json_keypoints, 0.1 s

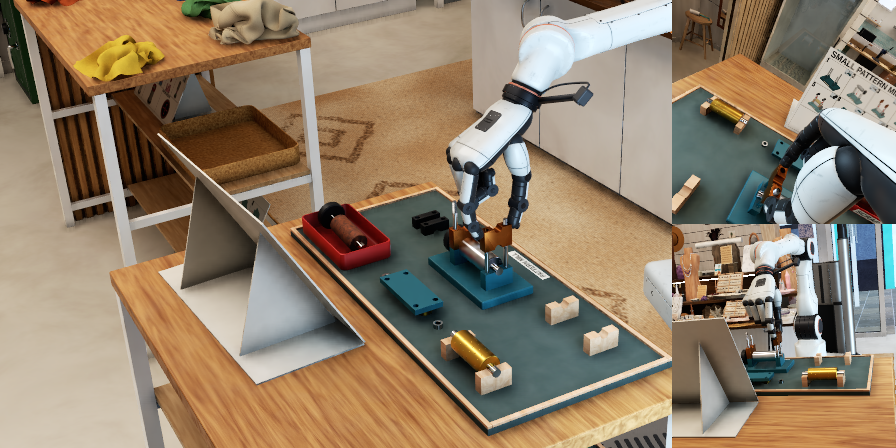R 555 163 143, -4 11 -99, 96 29 0, 28, tips 21 32 176, 21 100 178, 9 64 89, -14 61 79, -31 59 72. Camera 970 1722 994, -9 -88 -46, -99 14 -8
{"arm": {"points": [559.1, 149.4, 261.8, 531.8, 156.0, 142.8, 577.7, 170.0, 142.7], "thumb": [21.0, 32.4, 176.4], "index": [21.3, 99.6, 178.1], "middle": [8.8, 63.9, 89.3], "ring": [-14.1, 61.1, 79.5], "little": [-31.1, 59.5, 71.9]}}

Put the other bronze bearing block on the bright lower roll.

{"arm": {"points": [558.8, 148.7, 230.2, 539.0, 157.6, 111.1, 570.5, 167.2, 111.1], "thumb": [22.4, 52.9, 171.6], "index": [24.0, 78.5, 173.2], "middle": [8.9, 64.0, 89.3], "ring": [-14.3, 61.5, 79.3], "little": [-30.3, 58.8, 72.7]}}
